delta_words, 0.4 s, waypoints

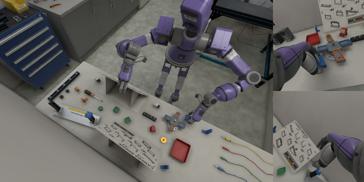R -69 664 424, -24 93 -27, -19 -31 -93, 53, tips 15 13 124, 24 81 125, 6 81 125, -10 40 66. L 412 1001 365, -29 95 11, 34 0 94, 36, tips 15 -22 124, 24 -72 125, 6 -73 125, -10 -42 56. Base. Camera 1063, 1 85 52, 100 -1 0

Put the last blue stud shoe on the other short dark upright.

R right 0 open 1t500500500i500500500m500500500r500500500 L left 1 up 1 close 15t501482495i499509498m500508497r500500500
